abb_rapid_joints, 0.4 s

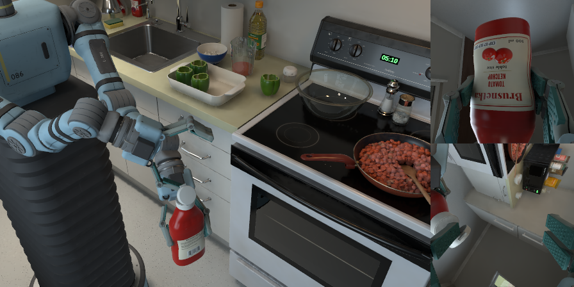R joints 62 -16 63 20 -69 48, 667 35 342, 68 56 -47, 18 49 85, 120. L joints 46 -15 53 13 -47 -29, 667 -4 154, 73 -42 -55, 50 87 1, 76. Torso joints 489. Camera 1105 -415 867, -52 60 -60, 76 65 0
T_ROB_R: MoveAbsJ [61.6,-15.9,62.6,20.0,-69.4,47.8], vmax, fine, tool0;
T_ROB_R: g_MoveTo 120.0;
T_ROB_L: MoveAbsJ [45.8,-15.1,52.6,13.3,-46.6,-29.0], vmax, fine, tool0;
T_ROB_L: g_MoveTo 76.0;
Set_torso [488.7];

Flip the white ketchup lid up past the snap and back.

T_ROB_R: MoveAbsJ [71.2,-12.6,42.4,26.0,-59.2,42.9], vmax, fine, tool0;
T_ROB_L: MoveAbsJ [45.3,-15.2,53.7,13.1,-47.0,-29.0], vmax, fine, tool0;
T_ROB_L: g_MoveTo 66.2;
